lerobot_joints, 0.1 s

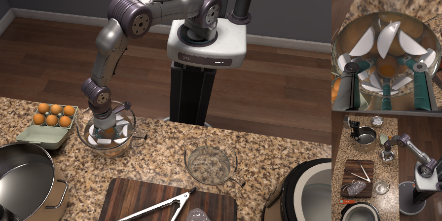R joints 37 64 85 31 -51, 398 -257 75, 0 0 -100, 97 24 0, 40, tips 0 -26 123, 24 14 123, -23 13 123. Torso joints 844. Camera 857 16 906, -58 -9 -81, -17 99 1
{"j1.pos": 37.3, "j2.pos": 64.2, "j3.pos": 84.8, "j4.pos": 30.9, "j5.pos": -51.4, "grip.pos": 34, "thumb_x.pos": 0.0, "thumb_y.pos": -26.4, "thumb_z.pos": 122.7, "index_x.pos": 24.0, "index_y.pos": 13.9, "index_z.pos": 123.1, "middle_x.pos": -22.7, "middle_y.pos": 13.1, "middle_z.pos": 122.9, "t1.pos": 844.2}

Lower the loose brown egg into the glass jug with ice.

{"j1.pos": 37.1, "j2.pos": 65.1, "j3.pos": 84.4, "j4.pos": 30.5, "j5.pos": -51.2, "grip.pos": 21, "thumb_x.pos": 0.0, "thumb_y.pos": -17.2, "thumb_z.pos": 119.9, "index_x.pos": 11.6, "index_y.pos": 4.6, "index_z.pos": 118.1, "middle_x.pos": -10.1, "middle_y.pos": 6.3, "middle_z.pos": 118.1, "t1.pos": 844.2}
